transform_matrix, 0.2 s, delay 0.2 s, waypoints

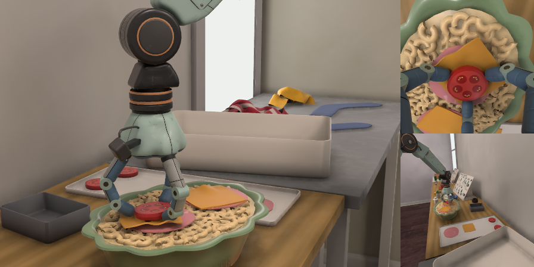R 446 391 94, 0 0 -100, 90 -44 0, 54, tips 0 -35 136, 30 18 136, -30 18 136. Base. Camera 56 1044 385, 42 -88 -23, -90 -43 0
matrix: 0.443 0.896 -0.003 0.446 0.896 -0.443 -0.003 0.391 -0.004 -0.001 -1.000 0.094; gripper: 0.054; thumb: 0.000 -0.035 0.136; index: 0.030 0.018 0.136; middle: -0.030 0.018 0.136
base: 0.000 0.000 0.000

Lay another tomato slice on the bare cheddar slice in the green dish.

matrix: 0.448 0.894 -0.012 0.448 0.894 -0.448 -0.007 0.388 -0.011 -0.007 -1.000 0.115; gripper: 0.061; thumb: 0.000 -0.038 0.140; index: 0.033 0.019 0.141; middle: -0.033 0.019 0.141
